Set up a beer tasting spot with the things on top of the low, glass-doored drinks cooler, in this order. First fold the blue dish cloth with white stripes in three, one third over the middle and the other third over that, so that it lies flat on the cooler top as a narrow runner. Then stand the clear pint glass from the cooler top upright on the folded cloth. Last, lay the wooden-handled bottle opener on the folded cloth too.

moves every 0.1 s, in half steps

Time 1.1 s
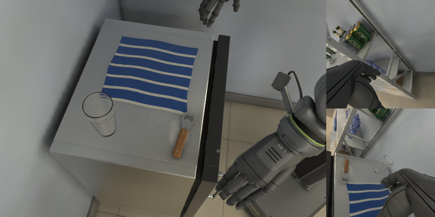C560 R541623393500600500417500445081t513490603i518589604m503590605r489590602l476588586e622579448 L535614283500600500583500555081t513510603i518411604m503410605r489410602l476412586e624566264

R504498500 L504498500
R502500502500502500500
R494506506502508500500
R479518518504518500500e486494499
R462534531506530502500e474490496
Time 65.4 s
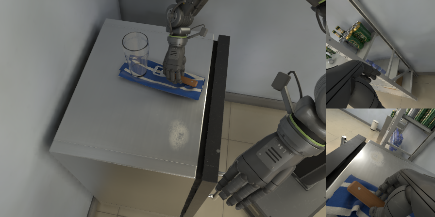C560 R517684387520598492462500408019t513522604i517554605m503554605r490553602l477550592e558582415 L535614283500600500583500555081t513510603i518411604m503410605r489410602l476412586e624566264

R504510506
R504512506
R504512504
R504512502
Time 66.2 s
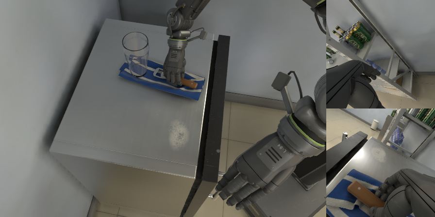C560 R517689388520598492462500408019t513522604i517554605m503554605r490553602l477550592e557586416 L535614283500600500583500555081t513510603i518411604m503410605r489410602l476412586e624566264

R502514500
R502512500
R504496500
hold
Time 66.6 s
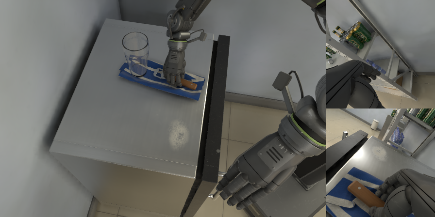C560 R517690388519598492462500408018t513522604i517554605m503553605r490553602l477550592e557587417 L535614283500600500583500555081t513510603i518411604m503410605r489410602l476412586e624566264

hold
hold
hold
hold
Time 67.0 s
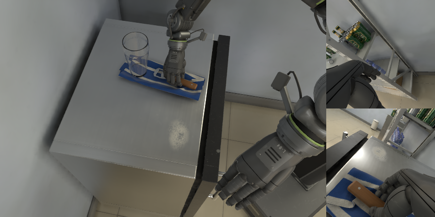C560 R517689388520598492462500408019t513522604i517554605m503553605r490553602l477550592e557586417 L534614283500600500583500555081t513510603i518411604m503410605r489410602l476412586e624566264

R502498500t500519494i500490497m500494498r500499500l499500500
Rt500508498i500496499m500498499
Rt500499500i500501500m500501500r500501500l500501500
Rt500499500i500501500
Rt500498500i500502500m500502500r500502500l501502500
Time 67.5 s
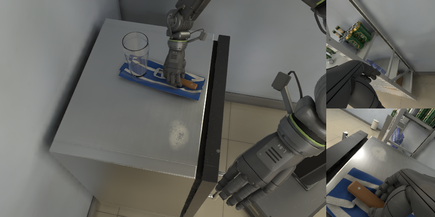C560 R517689388520598492462500408022t513520604i517555605m503554605r490554602l477551592e557586417 L535614283500600500583500555081t513510603i518411604m503410605r489410602l476412586e624566264

Rt500498500i500502500m500502500r500503500l500503500
Rt500496500i500504500m500505500r500505500l500506500
Rt499492500i500509500m500510500r500511500l500511501
Rt499494500l500512500
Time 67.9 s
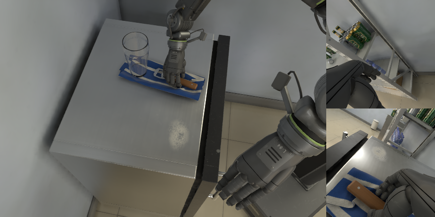C560 R517689388520598492462500408027t513518604i517558605m503558605r490557602l477555592e557586417 L535614283500600500583500555081t513510603i518411604m503410605r489410602l476412586e624566264

Rl500511500
hold
hold
hold
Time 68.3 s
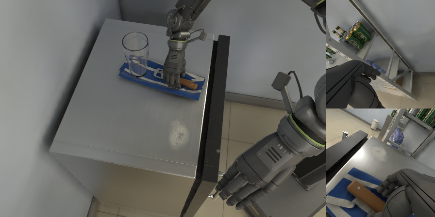C560 R517689388520598492462500408040t513513604i517565605m503565605r490566602l477567592e557586417 L535614283500600500583500555081t513510603i518411604m503410605r489410602l476412586e624566264

R504486498
R504470498
R504442498
R506418498t500499500i500502500m500502500r500502500l500501500
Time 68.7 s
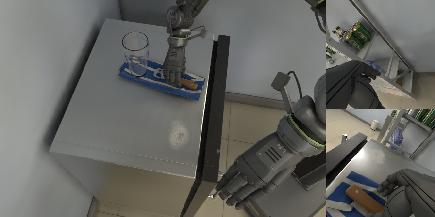C560 R517685388519598492462500408040t512513604i517565605m503565605r490566602l477568592e558584416 L534614283500600500583500555081t513510603i518411604m503410605r489410602l476412586e624566264

R512396497t500493500i500507500m500507500r500507500l500507500
R518380495t500490500i500510500m500510500r500510500l500509499
R523368492e563412491
R527362490l500503499e577418506
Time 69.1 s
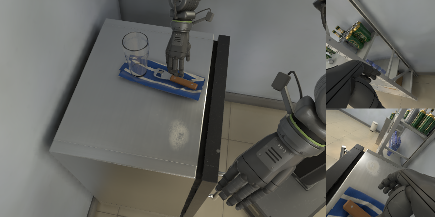C560 R519666387519598492462500408058t512504604i517575605m503575605r490575602l477576591e565571414 L535614283500600500583500555081t513510603i518411604m503410605r489410602l476412586e624566264

R529366490e584430517
R529374490e582442520
R525396492e568460519
R519422492e552476520
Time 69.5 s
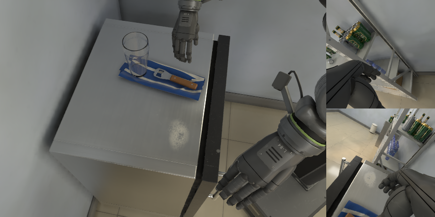C560 R523648386519598492462500408060t512503604i517575605m503576605r490576602l477576591e578560417 L535614283500600500583500555081t513510603i518411604m503410605r489410602l476412586e624566264

R514452495
R508474497
hold
hold
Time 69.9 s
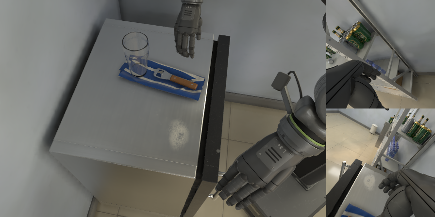C560 R524644385520598492462500408060t512503604i517575605m503576605r490576602l477576591e582558419 L535614283500600500583500555081t513510603i518411604m503410605r489410602l476412586e624566264

hold
hold
hold
hold
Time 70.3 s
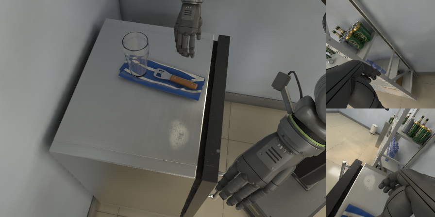C560 R524643385520598492462500408060t512503604i517575605m503576605r490576602l477576591e582558419 L535614283500600500583500555081t513510603i518411604m503410605r489410602l476412586e624566264

hold
hold
hold
hold
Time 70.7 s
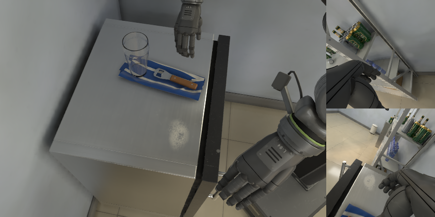C560 R524643385520598492462500408060t512503604i517575605m503576605r490576602l477576591e582558419 L535614283500600500583500555081t513510603i518411604m503410605r489410602l476412586e624566264

done
